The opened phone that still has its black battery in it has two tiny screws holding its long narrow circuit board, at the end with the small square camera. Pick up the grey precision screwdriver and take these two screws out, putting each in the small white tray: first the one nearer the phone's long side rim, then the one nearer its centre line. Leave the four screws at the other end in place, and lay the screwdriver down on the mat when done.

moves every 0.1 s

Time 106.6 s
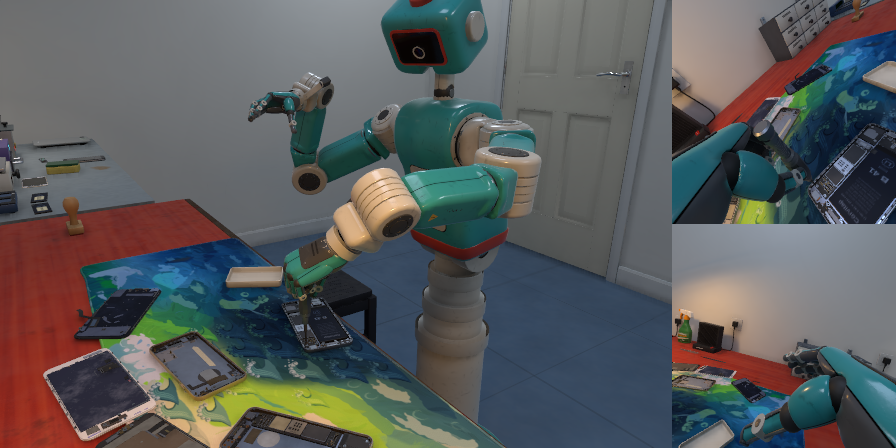C518 R472529484496560420414457472063t510492581i514569582m503570583r492570580l481569568e485564539 L489570392490592538598503519005t510481582i511460583m504470543r494472537l486473535e555540411

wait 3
L502499502
L502499503
L502500503
L502501502
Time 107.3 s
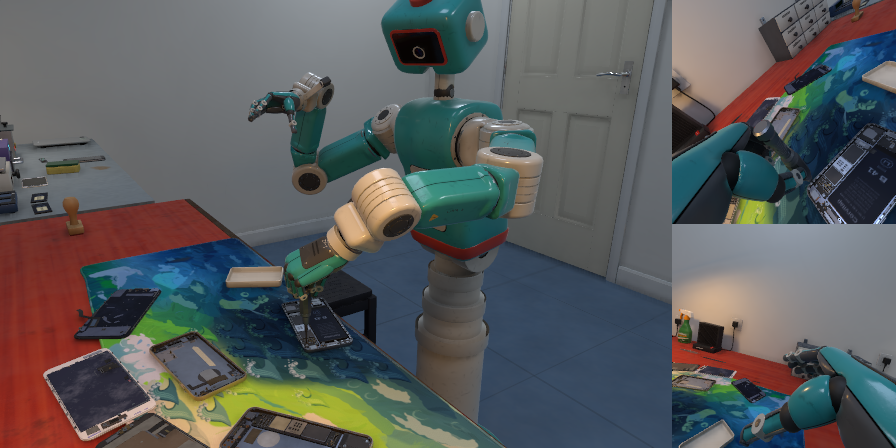C518 R472529484496560420414457472063t510492581i514569582m503570583r492570580l481569568e485564539 L490570392490592537598503519005t510481582i511460583m504470543r494472537l486473535e555540411

L502502502
hold
hold
hold
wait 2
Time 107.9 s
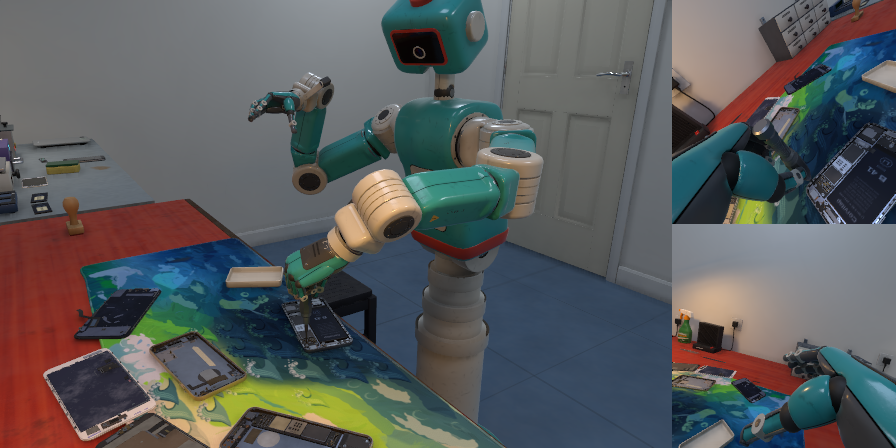C518 R472529484496560420414457472063t510492581i514569582m503570583r492570580l481569568e485564539 L490571392490592537598503519005t510481582i511461583m504470543r494472537l486473535e555540411

L501500501500498500500
L501500501500492500500
L502501502500485500500e512495496
L503501502500481500500
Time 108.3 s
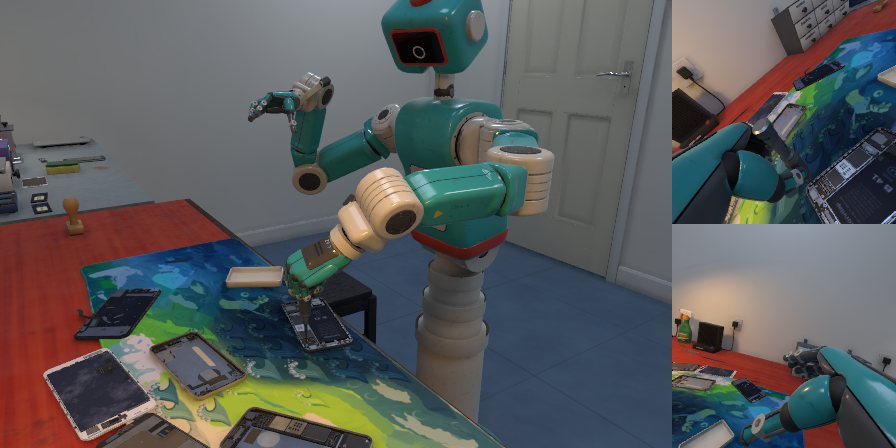C518 R472529484496560420414457472063t510492581i514569582m503570583r492570580l481569568e486564539 L490571392484592536594503533005t510481582i511461583m504470543r494472537l486473535e559539410

L503500502500480500500
L502500501500480501500
L502501501501481501500
L502501502501481500500
